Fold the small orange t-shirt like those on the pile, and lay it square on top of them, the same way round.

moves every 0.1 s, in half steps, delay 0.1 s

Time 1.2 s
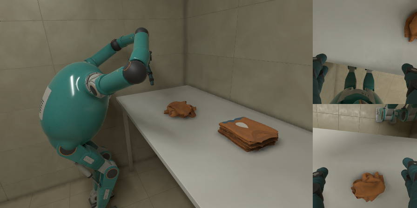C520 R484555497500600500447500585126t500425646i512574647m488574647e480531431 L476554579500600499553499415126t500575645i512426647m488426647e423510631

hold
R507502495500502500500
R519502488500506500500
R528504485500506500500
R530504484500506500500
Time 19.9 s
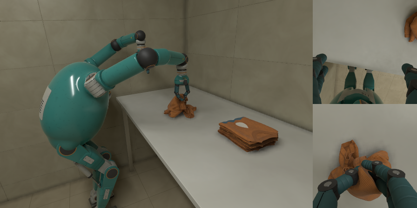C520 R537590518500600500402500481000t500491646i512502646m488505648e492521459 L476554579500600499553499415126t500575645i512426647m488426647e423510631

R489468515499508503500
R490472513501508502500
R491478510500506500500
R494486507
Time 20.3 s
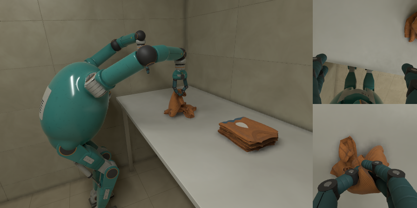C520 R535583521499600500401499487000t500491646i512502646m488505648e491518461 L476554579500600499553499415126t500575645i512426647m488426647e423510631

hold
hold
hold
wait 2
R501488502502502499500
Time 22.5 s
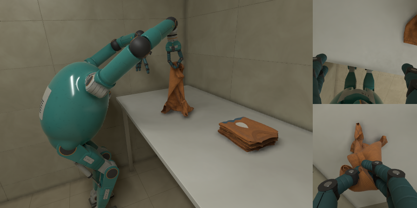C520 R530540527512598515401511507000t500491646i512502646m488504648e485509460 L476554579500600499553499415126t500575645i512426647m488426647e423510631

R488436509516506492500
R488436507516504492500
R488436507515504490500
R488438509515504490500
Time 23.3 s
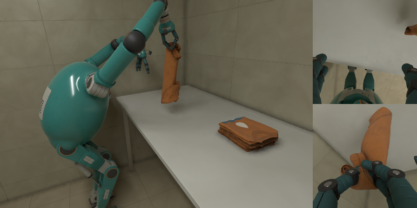C520 R525512532527590536404521518000t500491646i512502646m488504648e479503458 L476554579500600499553499415126t500575645i512426647m488426647e423510631

R488442507513504490500
R487444510514504492500
R486446508514504492500
R488450507514504492500
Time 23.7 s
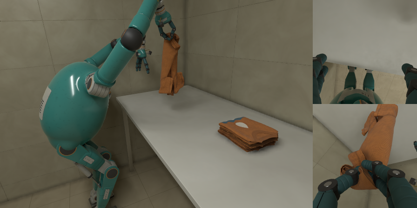C520 R522499534533583544406525523000t500491646i512502646m488504648e476500458 L476554579500600499553499415126t500575645i512426647m488426647e423510631

R488452507512504493500
R488454509512504493500
R490456508512504493500
R490460506510502494500
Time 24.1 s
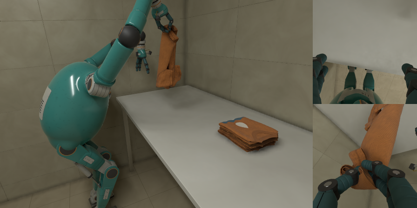C520 R520488535539577551408528529000t500491646i512502646m488504648e474498459 L476554579500600499553499415126t500575645i512426647m488426647e423510631

R489462504509502494500
R491466506509502494500
R493472505507502495500
R496484501
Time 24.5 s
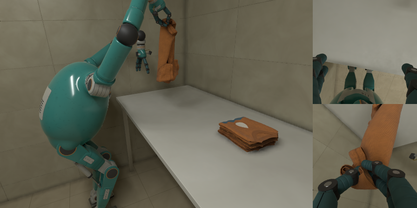C520 R518480537543572555410530532000t500491646i512502646m488504648e472496461 L476554579500600499553499415126t500575645i512426647m488426647e423510631

R498494501502502499500
hold
hold
hold
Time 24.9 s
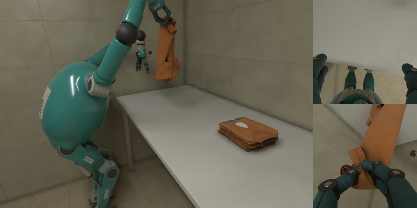C520 R517479537544571555411530533000t500491646i512502646m488504648e471495461 L476554579500600499553499415126t500575645i512426647m488426647e423510631

hold
hold
hold
hold
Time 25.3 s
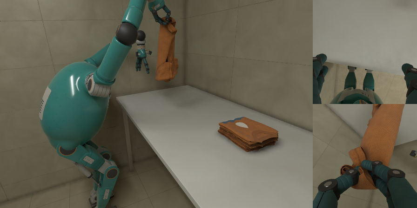C520 R517479537544571555410530533000t500491646i512502646m488504648e471495461 L476554579500600499553499415126t500575645i512426647m488426647e423510631

hold
hold
hold
hold
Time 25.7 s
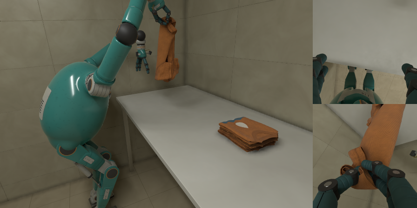C520 R517479537544571555410530533000t500491646i512502646m488504648e471495461 L476554579500600499553499415126t500575645i512426647m488426647e423510631

hold
hold
hold
hold
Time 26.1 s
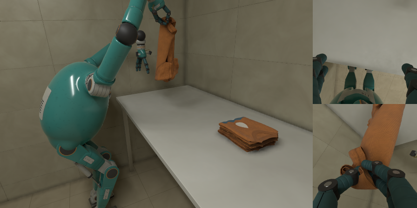C520 R517479537544571555410530533000t500491646i512502646m488504648e471495461 L476554579500600499553499415126t500575645i512426647m488426647e423510631

hold
hold
hold
hold
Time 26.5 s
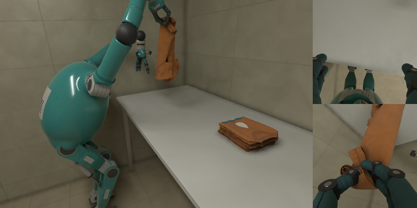C520 R517479537544571555410530533000t500491646i512502646m488504648e471495461 L476554579500600499553499415126t500575645i512426647m488426647e423510631

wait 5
B500498499
B501493497
B501487494
B501482491
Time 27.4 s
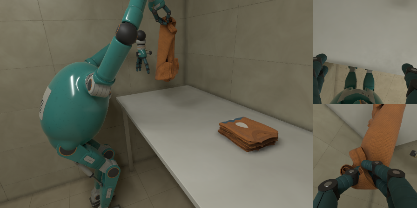C520 R518479535544571555411530534000t500491646i512502646m488504648e471495460 L477554578500600499553499415126t500575645i512426647m488426647e424510630

B502477489
R501500497 B502472487
B502469486
B502466484
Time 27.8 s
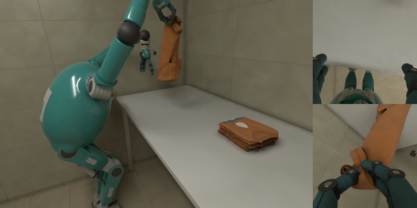C520 R525479521546571553412530537000t500491646i512502646m488504648e475495449 L485554565500600499550499413126t500575645i512426647m488426647e433510620

B502465483
B503465483
B503465484
B502467485
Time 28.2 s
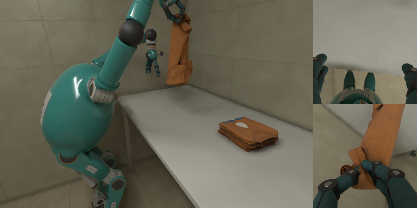C520 R533479501549571551414530541000t500491646i512502646m488504648e480495432 L496554547500600499545499411126t500575645i512426647m488426647e446510605

B502470486
B502474487
B501478489
B501483492
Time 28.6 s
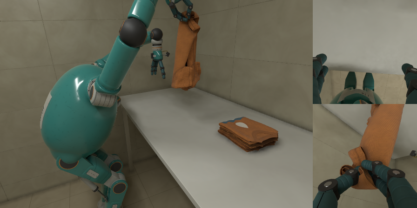C520 R540479484551571549416530545000t500491646i512502646m488504648e483495417 L504554531500600499541499409126t500575645i512426647m488426647e457510591

B501488495
hold
hold
hold
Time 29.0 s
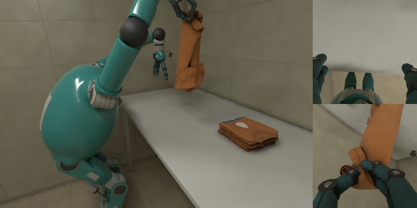C520 R542479478552571548416530546000t500491646i512502646m488504648e484495410 L507554526500600499540500408126t500575645i512426647m488426647e462510585

hold
hold
hold
hold
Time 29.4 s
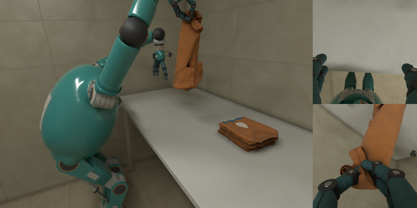C520 R541479479552571548416530546000t500491646i512502646m488504648e484495411 L506554527500600499540499409126t500575645i512426647m488426647e461510586

hold
hold
hold
hold
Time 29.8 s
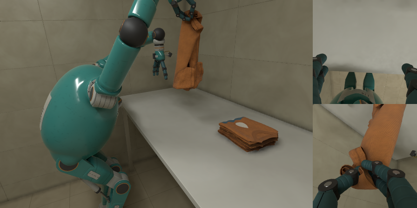C520 R541479479552571548416530546000t500491646i512502646m488504648e484495411 L506554527500600499540499409126t500575645i512426647m488426647e462510585

hold
hold
hold
hold
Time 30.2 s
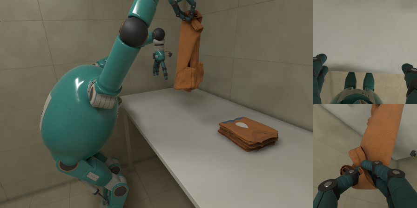C520 R541479479552571548416530546000t500491646i512502646m488504648e484495411 L506554527500600499540499409126t500575645i512426647m488426647e462510585

hold
hold
hold
hold
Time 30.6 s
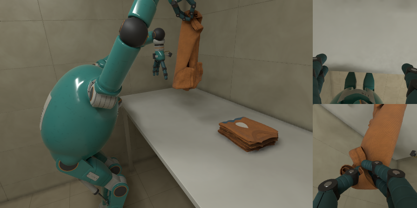C520 R541479479552571548416530546000t500491646i512502646m488504648e484495411 L506554527500600499540499409126t500575645i512426647m488426647e462510585

hold
hold
hold
hold
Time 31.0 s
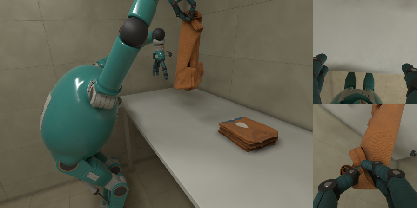C520 R541479479552571548416530546000t500491646i512502646m488504648e484495411 L506554527500600499540499409126t500575645i512426647m488426647e462510585

hold
hold
hold
hold
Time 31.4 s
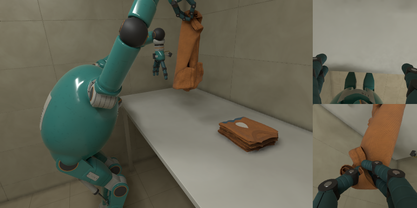C520 R541479479552571548416530546000t500491646i512502646m488504648e484495411 L506554527500600499540499409126t500575645i512426647m488426647e462510585

hold
hold
hold
hold
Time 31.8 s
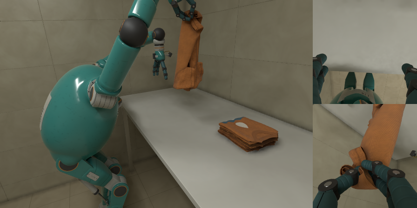C520 R541479479552571548416530546000t500491646i512502646m488504648e484495411 L506554527500600499540499409126t500575645i512426647m488426647e462510585

hold
hold
hold
hold
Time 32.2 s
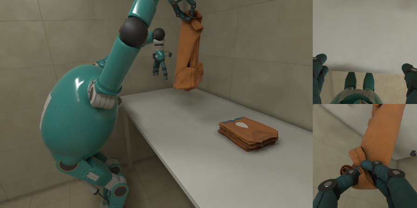C520 R541479479552571548416530546000t500491646i512502646m488504648e484495411 L506554527500600499540499409126t500575645i512426647m488426647e462510585

hold
L497500510500492500500
L493500520500484500500
L489500526500480500500
L488500529500478500500
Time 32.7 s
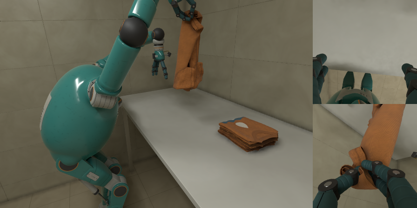C520 R541479479552571548416530546000t500491646i512502646m488504648e484495411 L505554530500600499547499412126t500575645i512426647m488426647e460510587

L489500532500476500500
L488500535500474500500
L487500537500470500500
L485498538500470500500
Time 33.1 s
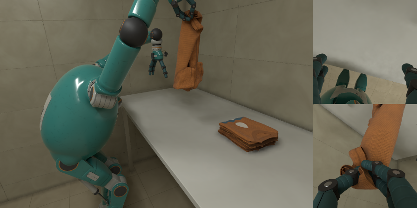C520 R541479479552571548416530546000t500491646i512502646m488504648e484495411 L503554537500600499563499423126t500575645i512426647m488426647e456510593

L484498541501468502500
L484500543501466502500
L483500543500466500500
L483500545500466500500
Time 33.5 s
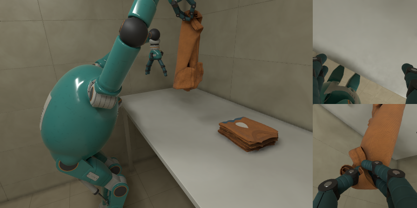C520 R541479479552571548416530546000t500491646i512502646m488504648e484495411 L499554546500600499581499441126t500575645i512426647m488426647e451509600

L483498545500464500500e465494526
L483500545500464500500e465494525
L481500546501464502500
L482500548501464502500
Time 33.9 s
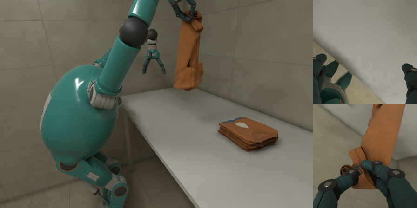C520 R541479479552571548416530546000t500491646i512502646m488504648e484495411 L496554556500600499593499464126t500575645i512426647m488426647e443509606

L483498545502464499500
L483498545502464499500
L483500545500466500500
L484500543500466500500
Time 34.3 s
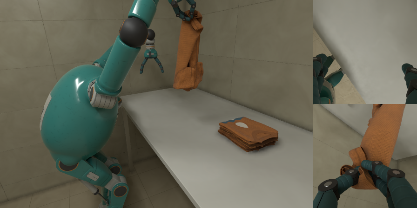C520 R541479479552571548416530546000t500491646i512502646m488504648e484495411 L492554566500600500600500491126t500575645i512426647m488426647e435509612

L486500540501468502500
L486500540501470502500
L487500537500470500500
L486500536500472500500e470498512
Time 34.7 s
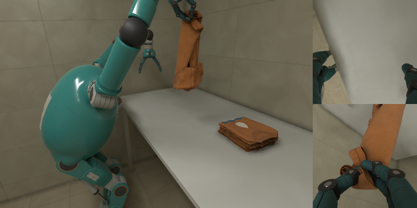C520 R541479479552571548416530546000t500491646i512502646m488504648e484495411 L489554575500600500599500516126t500575645i512426647m488426647e429511616

L487498533500476500500
L490498530500476500500
L491500525500478500500
L491500521500484500500
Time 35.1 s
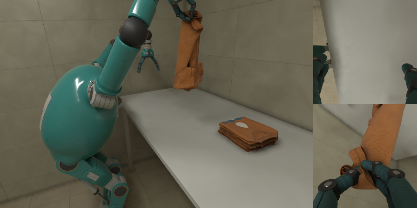C520 R541479479552571548416530546000t500491646i512502646m488504648e484495411 L486554582500600500594500534126t500575645i512426647m488426647e423511618

L494500513502490499500
hold
hold
hold
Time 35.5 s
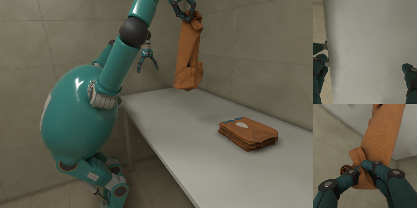C520 R541479479552571548416530546000t500491646i512502646m488504648e484495411 L485554584501600500592499540126t500575645i512426647m488426647e421511619

R496504501503504503500
R492510501507508506500
R489512500510508509500
R489514500510510509500
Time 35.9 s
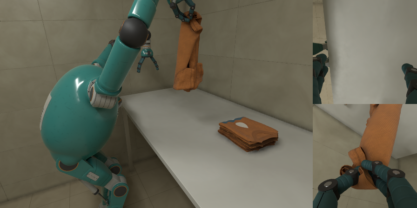C520 R540480479551571549417526550000t500491646i512502646m488504648e484496409 L485554584500600500592499540126t500575645i512426647m488426647e421511619

R489514500511512511500
R487516501511512513500
R487516501513512512500
R487518501513512512500
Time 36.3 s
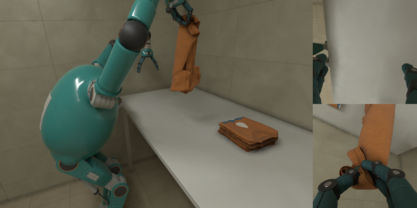C520 R538484479550571551420514559000t500491646i512502646m488504648e484497406 L485554584500600500592499540126t500575645i512426647m488426647e421511619

R485520500514514514500
R483520500514516514500
R484520502516516513500
R483522500517516515500
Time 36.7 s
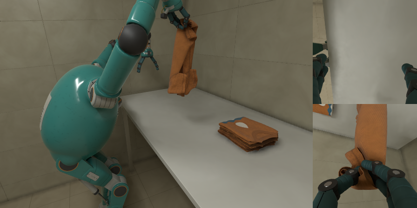C520 R534488479549570553427500568000t500491646i512502646m488504648e484500401 L485554584500600500592499540126t500575645i512426647m488426647e421511619

R483522500517516517500
R483522500515516516500
R483522500515516516500
R481524501517516517500
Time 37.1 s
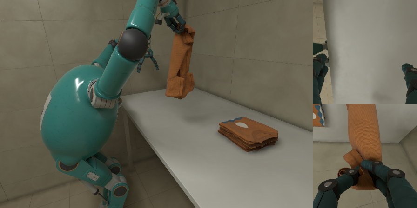C520 R530493480547569555436483575000t500491646i512502646m488504648e484504396 L485554584500600500592499540126t500575645i512426647m488426647e421511619

R483524500517518517500
R483524500517518517500
R482524503517518517500
R481524501517518517500
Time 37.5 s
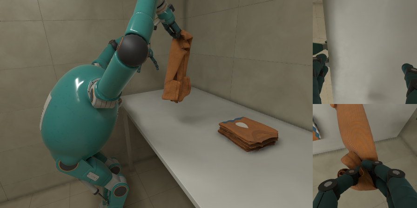C520 R526499480546567558450465579000t500491646i512502646m488504648e484508392 L485554584500600500592499540126t500575645i512426647m488426647e421511619

R481524501517516517500
R483524500517516517500
R483524500517518515500
R483522500517518515500
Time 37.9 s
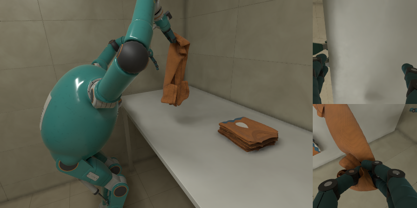C520 R522504480546565561466449579000t500491646i512502646m488504648e485513388 L485554584500600500592499540126t500575645i512426647m488426647e421511619

R484522502517516515500
R484522502517516515500
R483522500517516515500
R483520500514514514500
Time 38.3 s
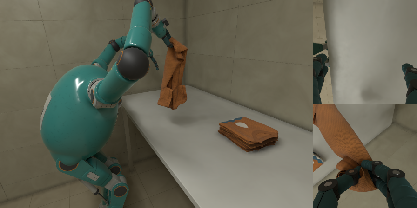C520 R519509481547562563482437575000t500491646i512502646m488504648e485517385 L485554584500600500592499540126t500575645i512426647m488426647e421511619

R486520501514514514500
R486518501514514514500
R487518501513514512500
R487516501513512510500
